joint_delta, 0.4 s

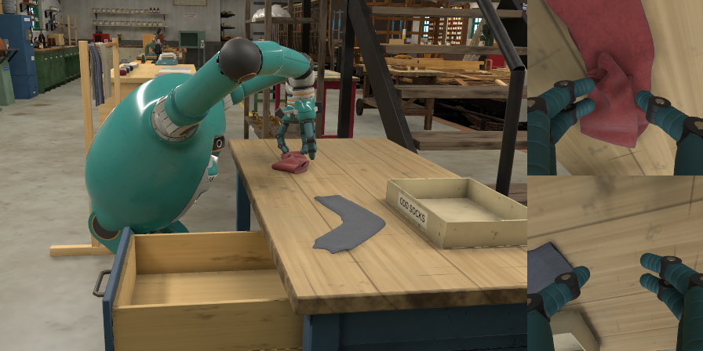R joints 153 78 -100 124 -70 77 157, 448 -155 929, 16 4 -99, -11 99 3, 51, tips 0 -35 145, 12 33 146, -12 33 146. L joints 134 68 -83 128 -71 84 75, 387 111 876, -1 0 -100, 98 -22 -1, 41, tips 0 30 145, 12 -28 147, -12 -28 146. Torso joints 321. Base. Camera 484 -1645 1240, -11 96 -25, 99 12 2

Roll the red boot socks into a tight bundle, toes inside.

R500500500500500500500501t500500500i500500500m500500500 L513469527476527537387501t500501501i500500500m500500500 B500500500
